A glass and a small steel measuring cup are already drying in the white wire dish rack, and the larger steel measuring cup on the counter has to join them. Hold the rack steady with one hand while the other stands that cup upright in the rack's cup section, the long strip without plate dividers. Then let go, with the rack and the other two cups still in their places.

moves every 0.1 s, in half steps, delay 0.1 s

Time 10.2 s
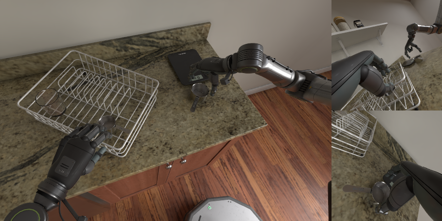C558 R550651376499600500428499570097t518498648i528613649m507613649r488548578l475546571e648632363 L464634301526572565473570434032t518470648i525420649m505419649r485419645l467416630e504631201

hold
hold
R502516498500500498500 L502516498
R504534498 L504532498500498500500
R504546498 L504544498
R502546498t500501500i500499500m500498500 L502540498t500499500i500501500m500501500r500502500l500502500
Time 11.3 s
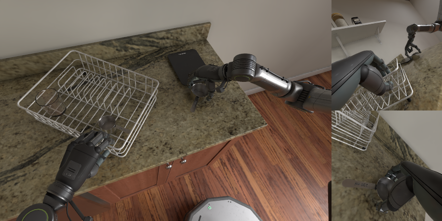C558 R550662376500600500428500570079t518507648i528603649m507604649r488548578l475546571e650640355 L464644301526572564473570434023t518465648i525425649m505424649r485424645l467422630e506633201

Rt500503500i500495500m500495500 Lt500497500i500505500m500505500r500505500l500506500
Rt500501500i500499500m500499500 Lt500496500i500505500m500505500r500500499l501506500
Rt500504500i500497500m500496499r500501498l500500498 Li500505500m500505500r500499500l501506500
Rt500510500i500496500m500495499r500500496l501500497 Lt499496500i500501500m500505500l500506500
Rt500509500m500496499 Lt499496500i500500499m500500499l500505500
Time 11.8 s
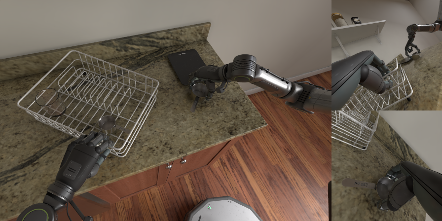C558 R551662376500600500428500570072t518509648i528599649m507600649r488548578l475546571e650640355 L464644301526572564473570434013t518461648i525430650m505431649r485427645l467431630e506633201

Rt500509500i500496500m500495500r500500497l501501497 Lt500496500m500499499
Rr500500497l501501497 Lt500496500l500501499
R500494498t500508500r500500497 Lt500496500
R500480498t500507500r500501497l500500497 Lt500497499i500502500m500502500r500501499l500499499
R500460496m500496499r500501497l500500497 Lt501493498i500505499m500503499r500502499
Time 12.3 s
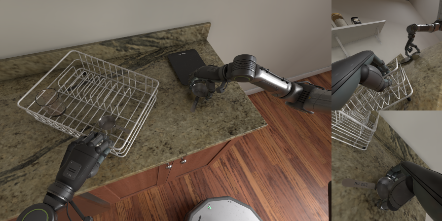C558 R550662376500600500428500570071t518510648i528598649m507599649r488548572l475547566e649640355 L464644301526572564472569434009t518456648i525429649m505430649r485426645l467434630e506633201

R493438493r500501497 Lt501490496i499507498m500505498l501500500
R485426490500496500500i500497500r500501497l500501498
R471426489500492500500 Lt501490497i499508498
R465438486500490500500t500507500r499502499l500501499 Lm501505498l500501500
R473460489r499502499l500501499
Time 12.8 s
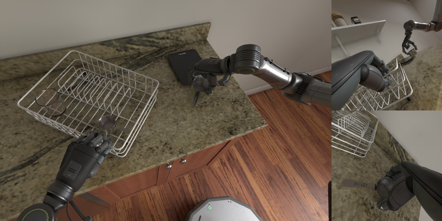C558 R547649375500600500426500568071t518510648i528598649m507599649r488549568l474548562e642633363 L464644301526572564472569433006t518454647i524431649m504431649r485427645l468433630e506633201

Lt501491497
hold
hold
R477474489500496500500
R452452481500492500500
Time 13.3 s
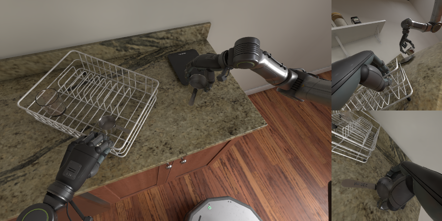C558 R544645374500600500425500566071t518510648i528598649m507599649r488551568l474549561e638632364 L464644301526572564472569433006t518454647i525431650m505431649r485427645l467434630e506633201

R423430470500484500500
R407426464500476500500
R396428461500470500500
R390438460498466500500
R384450457498466502500
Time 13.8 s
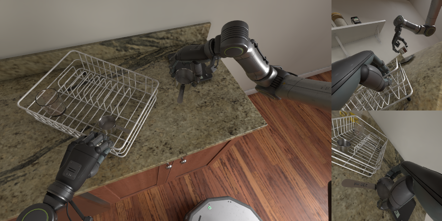C558 R525632368500600500415500553071t518510648i529598649m507599649r488551568l474549561e616631364 L464644301526572564472569433005t518454647i525431650m505431649r485427645l468434630e506633201

R380462455498466502500
R376474455500466502500
R374484454500466502500
R374492454500466502500
R376496455500466502500
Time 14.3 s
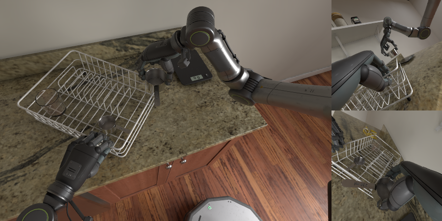C558 R495625358501600498403502526071t518510648i529598649m507599649r488551568l474549561e582628353 L464644301526572564472569433005t518454647i525431650m505431649r485427645l468433630e506633201

R376496455500466504500 L502498496
R376496455500468504500
R374496454500468504500
R376498455500468502500
R378498455500468502500
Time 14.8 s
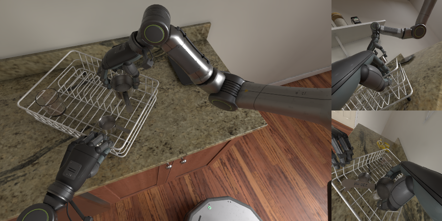C558 R466625349502600497400502500071t518510648i529598649m507599649r488551568l474549561e559619342 L464644301526572564472569433005t518454647i525431650m505431649r485427645l468433630e506633201

R382498457500468504500
R393500462500472504500
R405502466500476504500t501507500i499497500
R417508471500480504500
R426526474500484504500
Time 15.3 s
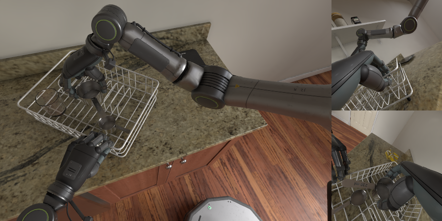C558 R442626341502600496403501478071t519510648i528598650m507599649r488551568l474549561e542601333 L464644301526572564472569433005t518454647i525431650m505431649r485427645l467433630e506633201

R438550479500488502500
R456570483
R477580491 Lt500492497i500508497l500501500
R494580497502500504500
R502576500
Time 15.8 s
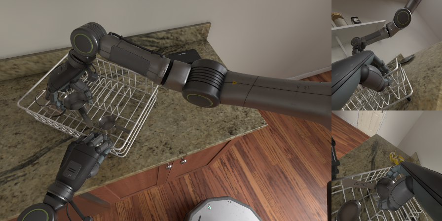C558 R432640338502600496404501472071t519510648i528598650m507599649r488551568l474549561e536594328 L464644301526572564472569433005t518455647i525431649m505431649r485427645l468434630e506633201

R506566501
R504554498
R506544499
R506536497
R506530497
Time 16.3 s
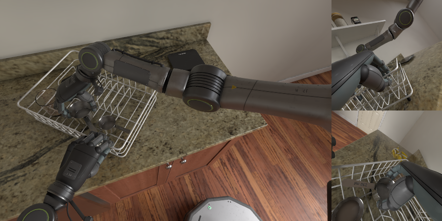C558 R432652339501600496404500472071t519510648i528598650m507599649r488551568l474549561e536596326 L464644301526572564472569433005t518455647i525431649m505431649r485427644l468434630e506633201

R504524496
R504516496
hold
Rt499506499
hold
